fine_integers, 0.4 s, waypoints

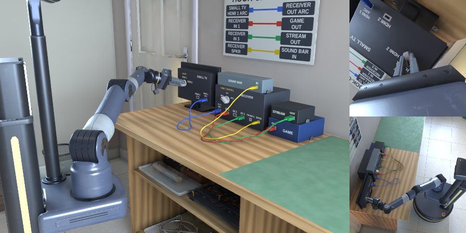R 654 533 137, 95 -14 -27, -13 63 -77, 13. Base. Camera -114 -1179 478, 38 89 -27, 92 -40 -1
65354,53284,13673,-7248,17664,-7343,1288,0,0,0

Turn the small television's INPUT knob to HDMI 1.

65361,53235,13651,-5581,18708,-4579,0,-13,-3,0
